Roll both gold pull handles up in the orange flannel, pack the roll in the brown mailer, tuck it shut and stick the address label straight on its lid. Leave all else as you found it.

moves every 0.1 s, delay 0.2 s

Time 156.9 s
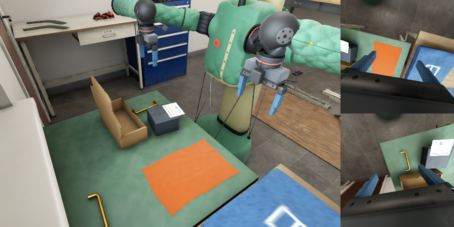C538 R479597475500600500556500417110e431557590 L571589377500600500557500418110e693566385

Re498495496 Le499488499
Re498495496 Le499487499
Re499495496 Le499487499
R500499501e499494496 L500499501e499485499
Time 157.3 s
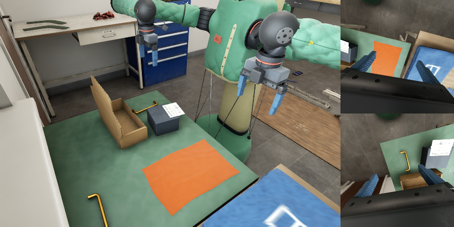C538 R479597475500600500556500417110e430554590 L571589377500600500557500418110e694562385

Re498494496 Le499485499
Re498493496 Le499483499
Re498493496 Le499482499
Re499493496 Le499482499
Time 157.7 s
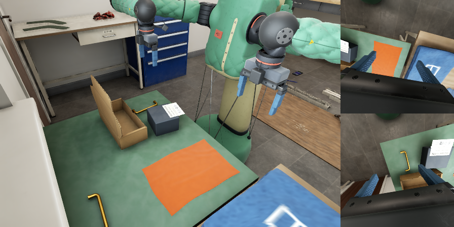C538 R479597474500600500556500417110e430551591 L571589377500600500557500418110e695558385

Re499493496 Le499483499
Re499493496 Le498482499
Re499493496 Le498481499
Re499494496 Le498483499
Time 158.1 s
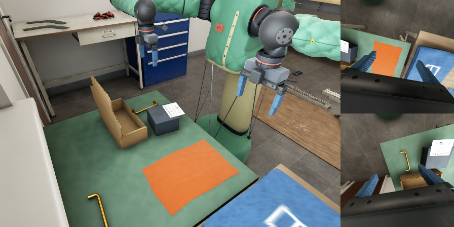C538 R479597475500600500556500417110e429547591 L571589377500600500557500418110e696552385

Re499494496 Le497483499
Re499495496 Le497482498
Re499494496 Le497480498
Re499491496 Le497477498
